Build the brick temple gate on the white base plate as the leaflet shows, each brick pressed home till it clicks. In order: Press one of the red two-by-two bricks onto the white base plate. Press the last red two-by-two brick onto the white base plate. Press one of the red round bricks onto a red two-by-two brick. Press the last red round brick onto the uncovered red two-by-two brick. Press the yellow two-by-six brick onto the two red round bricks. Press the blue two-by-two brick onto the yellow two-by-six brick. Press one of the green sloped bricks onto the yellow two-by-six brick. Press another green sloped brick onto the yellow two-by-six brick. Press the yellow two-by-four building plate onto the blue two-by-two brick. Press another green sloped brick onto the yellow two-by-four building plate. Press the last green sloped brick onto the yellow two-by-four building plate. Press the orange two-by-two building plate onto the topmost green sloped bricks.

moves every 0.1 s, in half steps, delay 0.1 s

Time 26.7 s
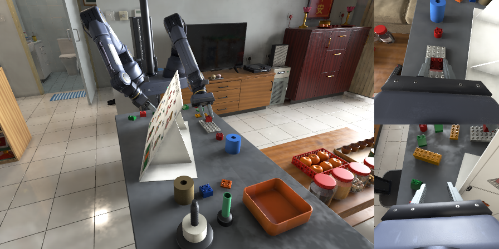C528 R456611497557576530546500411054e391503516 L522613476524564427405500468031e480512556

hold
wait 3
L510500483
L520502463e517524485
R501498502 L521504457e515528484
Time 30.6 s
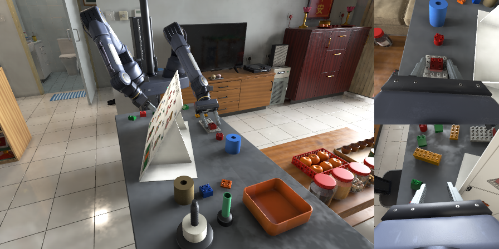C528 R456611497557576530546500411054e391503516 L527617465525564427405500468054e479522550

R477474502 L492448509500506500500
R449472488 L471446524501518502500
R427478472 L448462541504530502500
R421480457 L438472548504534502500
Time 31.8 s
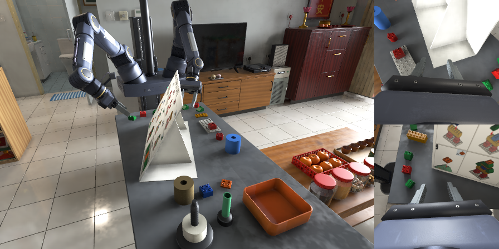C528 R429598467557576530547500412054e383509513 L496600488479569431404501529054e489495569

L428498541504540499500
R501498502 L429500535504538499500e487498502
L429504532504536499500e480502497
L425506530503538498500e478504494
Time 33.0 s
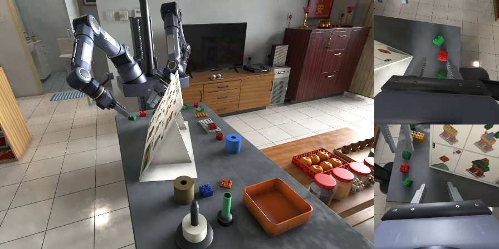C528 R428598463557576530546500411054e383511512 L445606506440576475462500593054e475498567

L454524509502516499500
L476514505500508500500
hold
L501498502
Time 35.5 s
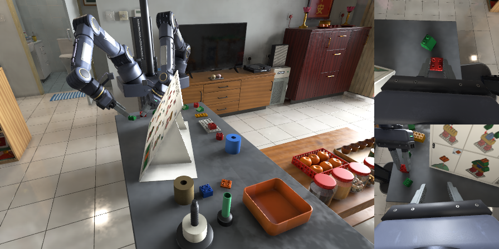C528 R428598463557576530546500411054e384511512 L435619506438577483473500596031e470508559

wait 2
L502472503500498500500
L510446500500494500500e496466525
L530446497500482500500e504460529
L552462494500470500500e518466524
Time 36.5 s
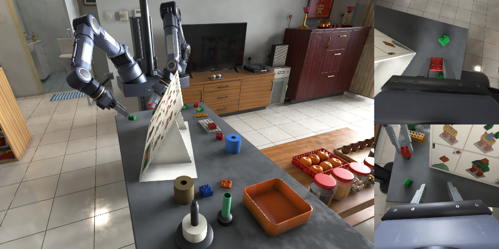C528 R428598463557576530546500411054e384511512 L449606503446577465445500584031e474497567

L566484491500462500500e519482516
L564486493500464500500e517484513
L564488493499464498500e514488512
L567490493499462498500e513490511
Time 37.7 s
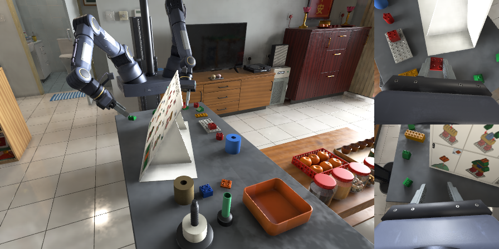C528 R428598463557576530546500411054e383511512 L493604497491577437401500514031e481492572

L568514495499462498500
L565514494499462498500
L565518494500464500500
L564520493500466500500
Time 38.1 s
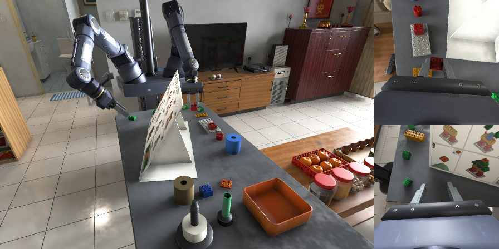C528 R428598463557576530546500411054e383511512 L507607495509577437401500486031e477496568

L554524490500472500500
L538524487499482498500
L518514494497490500500
L506504501
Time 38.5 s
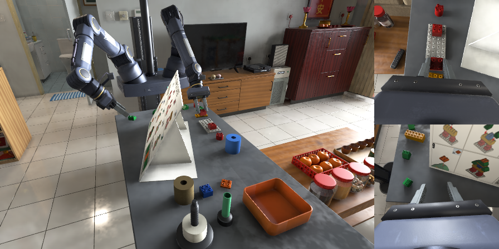C528 R428598463557576530546500411054e383511512 L517612493520577439405500469031e476502563

L500498503500500500500
hold
hold
hold
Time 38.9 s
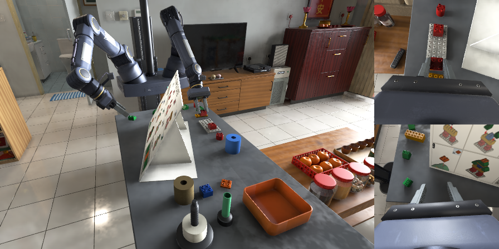C528 R428598463557576530546500411054e383511512 L517613493521577439405500468031e475503562

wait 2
L509500478
L518502457
L520502453498502501500
L516502458497502500500
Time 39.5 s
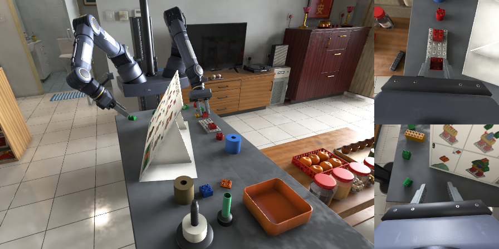C528 R428598463557576530546500411054e383511512 L519613486521577439405500468031e480504561

L510506470
L505512484
L504510495
hold
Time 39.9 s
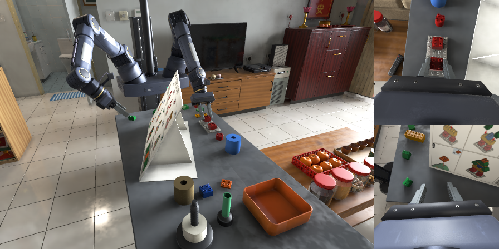C528 R428598463557576530546500411054e383511512 L522615480520576439405500469031e485508558

hold
L500500503
L501502502
L501504502
L500504503
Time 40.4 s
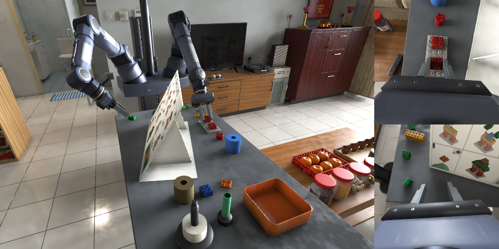C528 R428598463557576530546500411054e383511512 L522616480520576438405500469031e485509557

L500506503
L501510502
L501514502
L502518503
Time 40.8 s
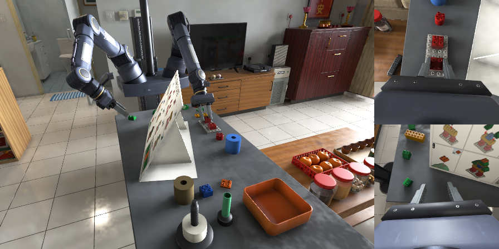C528 R428598463557576530546500411054e383511512 L521617480520576438405500469031e484510557

hold
hold
L501504504
L501498504502500499523
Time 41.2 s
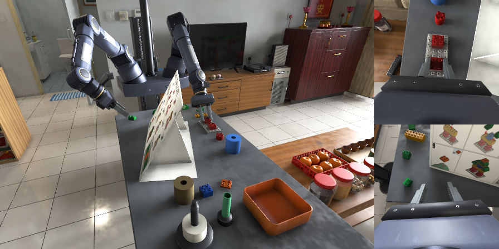C528 R428598463557576530546500411054e384511511 L521617480520576438405500469031e484510556

L501496504
L501496504500500500500
L501496502
hold
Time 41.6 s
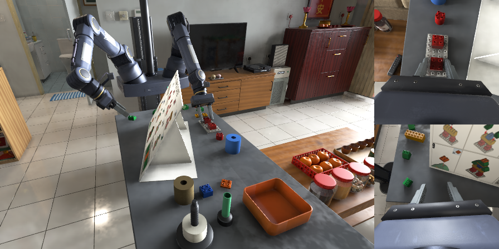C528 R428598463557576530546500411054e383511512 L521617480521576438405500469049e484510557

hold
R502496506500502500500 L500494503
R513488518500508500500 L502470503
R524478532500518500500 L510446503500502500500
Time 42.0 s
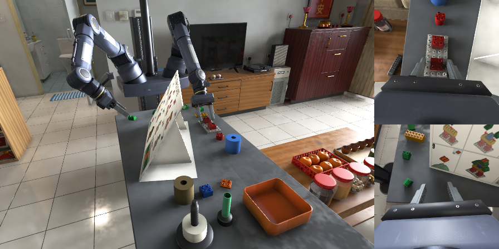C528 R429598464558576529545500411054e383510512 L521616480521576438405500469054e484509557

R537480550498528501500 L536434505498508501500
R546486563500534500500 L564432505496514501500
R547492564500536500500 L576438506494516499500
R544494560500536500500 L580440503494516499500e676506587
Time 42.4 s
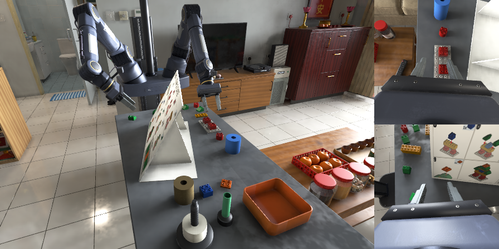C528 R437594475562576516525500403054e382499520 L531602481516575436403500475054e503500566

R542492556500534500500 L578442505494514499500e664528591
R539492556500530500500 L574448505494516499500e637544585
R541494559500532500500 L577444503494516499500e619556581
R543494562500536500500 L578442505493516500500e600564575
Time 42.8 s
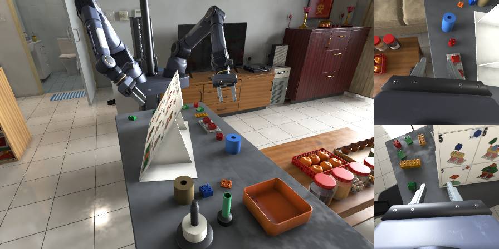C528 R446593487564577500500500400054e382490530 L548591481510572432401501486054e536504585

R546494563500538500500 L575444504493516500500e577562560
R548496562500538500500 L561456505496514501500e551552539
R544500557500536500500 L538470502496510501500e529534519
R536504545500530500500e457534469 L516486501e512516506
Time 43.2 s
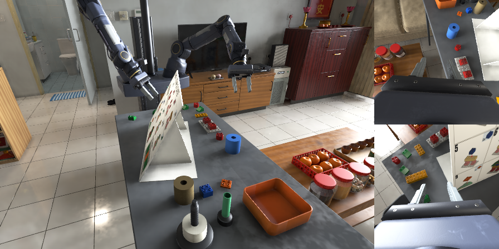C528 R457592500562577482471500404054e381485537 L563580482502570429400500497054e553516598

R527504537500524500500e458548454 L500494500
R533502535500524500500e481548447
R544504540500530500500e518550440
R554508547499536498500
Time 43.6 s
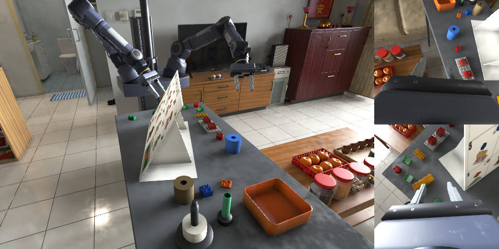C528 R464594509556577470453500412054e374493529 L564579482502569428400500498054e555517600

R562510546499538498500
R563514545499538498500
R562518544500538500500
R562520544500540500500
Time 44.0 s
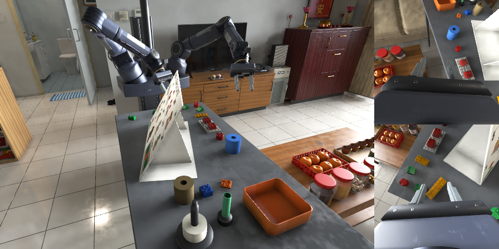C528 R478597519546577455430500429054e392504516 L564579482502569428400500498054e555517599

R565522544498540501500
R565522544498538501500
R564520543500538500500
R562522544500538500500
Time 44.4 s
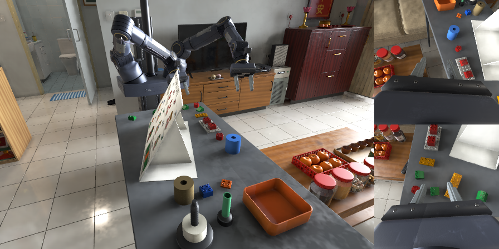C528 R492602528531577444412500452054e423513516 L564579482502569428400500498054e555517600

R562524541500538500500e608550542
R560528538500538500500
R547532523499528498500
R532530509499518498500
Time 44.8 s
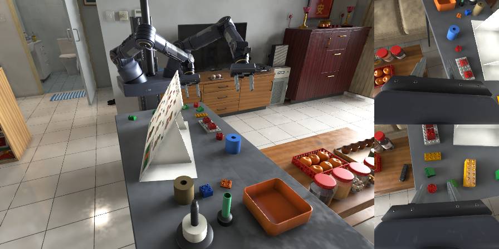C528 R506608536513577437402499479054e447523525 L564579482502569428400500498054e555517600

R513518501
R503504500502502499500
hold
R497498500 L498498501
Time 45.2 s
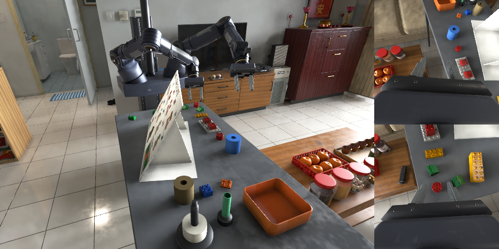C528 R509611537510577437401500484054e453527528 L564579482502569428400500498054e555517599

hold
hold
L496498501
R497498500 L494498499
hold
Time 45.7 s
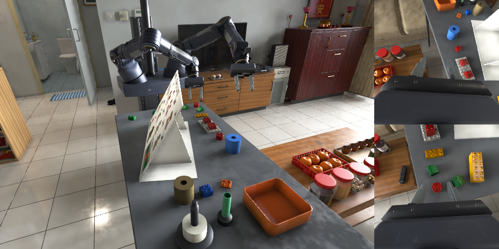C528 R509611537510577437401500484054e452527528 L564579482502569428400500498054e555517599

hold
hold
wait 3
R499516496
R500534490
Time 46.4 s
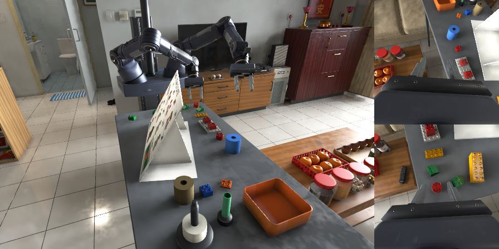C528 R509611536510577437401500484054e452527528 L564579482502569428400500498054e555517599

R502538489
R500532493
R499518496
hold
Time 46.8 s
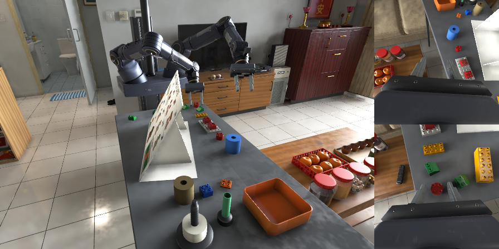C528 R509619534510577437401500484054e454532527 L564579482502569428400500498054e555517599

hold
R497498502499500498460
R497498502499500498460
R498498501500500500460
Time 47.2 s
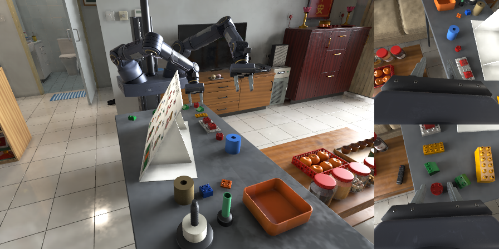C528 R509619534511576436401500484054e454532527 L564579482502569428400500498054e555517599

hold
hold
R497498500500500500460
hold
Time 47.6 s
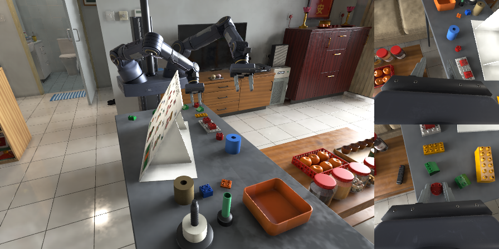C528 R510619534510577437401500484031e454532527 L564579482502569428400500498054e555517599

hold
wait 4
R498476501
R499450496
R503436473500498500500
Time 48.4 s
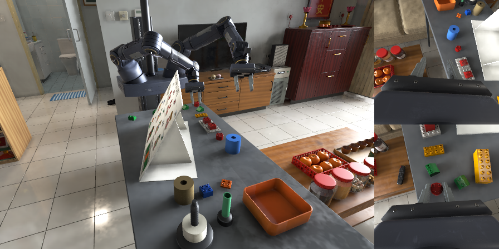C528 R510616534510577437401500484030e453531527 L564579482502569428400500498054e555517599

R506438448500494500500e459470475
R511458424500490500500
R514482408500488500500
R514494405499488498500
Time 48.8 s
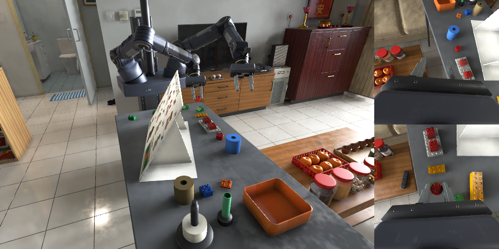C528 R512606521513577438402500479030e445524523 L564579482502569428400500498054e555517599

R514496405499490498500
R516500407499490498500
R515506412499490498500
R511514430500492500500
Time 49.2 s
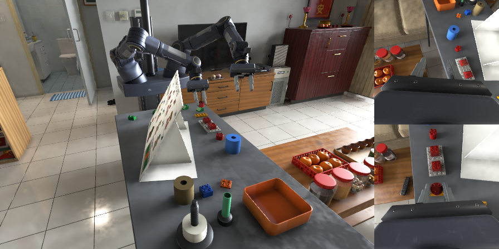C528 R516606500518577439404500471030e438525517 L564579482502569428400500498054e555517599

R507516455
R503510480499498498500
hold
hold
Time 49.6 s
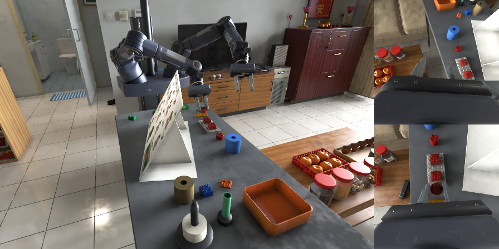C528 R517609492520577439405500468030e436529514 L564579482502569428400500498054e555517599

hold
hold
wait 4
R505500479
R512500459
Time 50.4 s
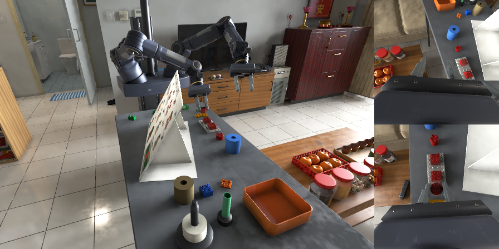C528 R518609491521577439405500468030e436529514 L564579482502569428400500498054e555517599

R513502453
R509502458497500500500
R506506471
R504508482
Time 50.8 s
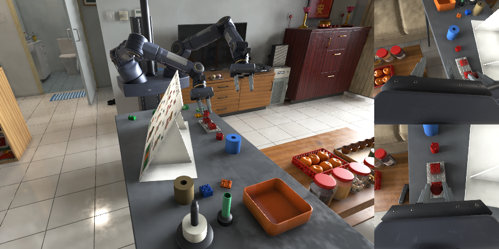C528 R521610482520576439405500468030e437532514 L564579482502569428400500498054e555517599

R500504490
hold
R498498501
Re500510497
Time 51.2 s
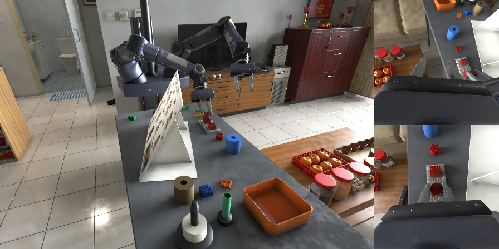C528 R521611480520576438405500468030e437533513 L564579482502569428400500498054e555517599

hold
hold
R498500501
R498502501
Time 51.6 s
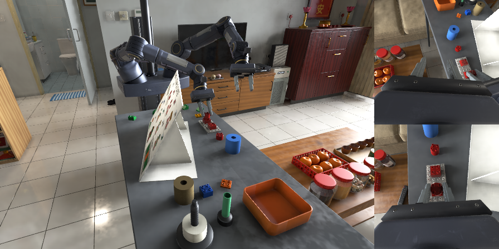C528 R521611480520576438405500468030e437534513 L564579482502569428400500498054e555517599

R498504501
R498504501
R498506501
R497510500
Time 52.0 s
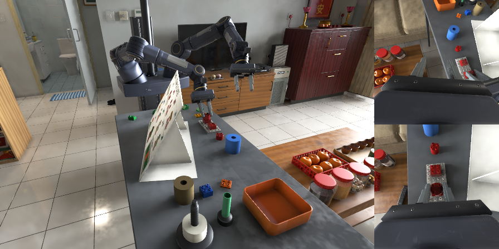C528 R521612480520576438405500468030e438535513 L564579482502569428400500498054e555517599

R496514501
R496518501
hold
hold
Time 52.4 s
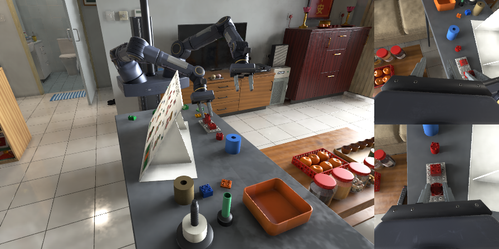C528 R521613480521575438405500468030e438536513 L564579482502569428400500498054e555517599

R497504502
R497496502503500500524
hold
R496494501500500500500
hold
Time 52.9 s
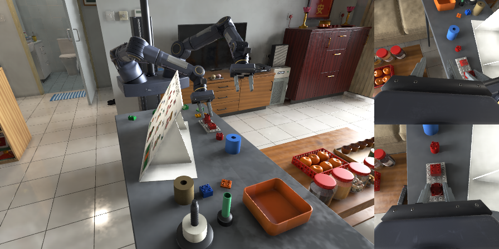C528 R521613480521576439405500468039e438535513 L564579482502569428400500498054e555517599

hold
hold
R498494501 L494500499
R497472502 L482512486
R490450507 L466526468
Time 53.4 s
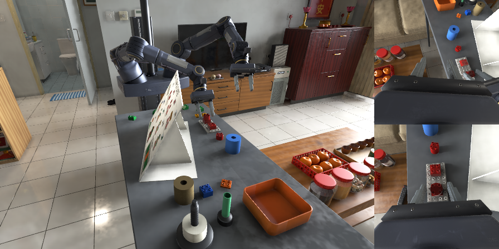C528 R521612480520576438405500468054e437535513 L564579482502569428400500498054e554517599

R466444528 L450538450
R438452548 L440546440
R424460559 L435550436
R420468564 L435550436
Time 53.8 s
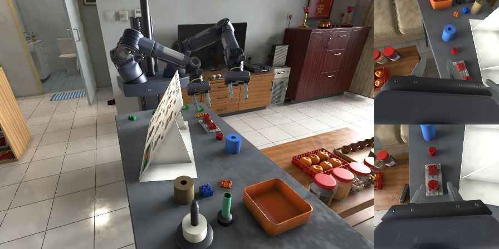C528 R515602486521576438405500468054e431525513 L554588471501569428400500498054e550520588

R417470566 L437552435
R415470560e445456503 L438552436
R410470546e435458503 L441552437
R405468526e425456506 L448552439
